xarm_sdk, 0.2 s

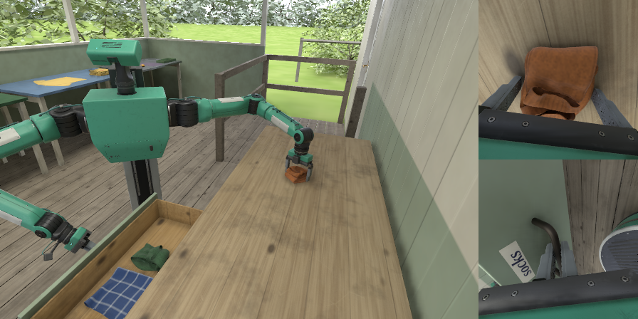R 445 -152 685, 23 73 -64, -39 -53 -75, 10. L 308 751 817, -1 0 -100, 87 49 -1, 110. Base. Camera 1298 106 1493, -84 28 -47, 31 95 3
right.set_servo_cartesian([444.8, -151.7, 684.5, -130.4, 9.4, -25.5])
right.set_gripper_position(75)
left.set_servo_cartesian([308.3, 751.0, 817.3, -179.4, -0.1, 119.1])
left.set_gripper_position(850)
base.move(0.0, 0.0, 0.0)

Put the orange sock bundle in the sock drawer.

right.set_servo_cartesian([446.2, -152.7, 685.8, -130.3, 9.5, -25.8])
right.set_gripper_position(0)
left.set_servo_cartesian([308.0, 750.9, 817.2, -179.4, -0.1, 119.1])
base.move(0.1, 0.1, 0.0)
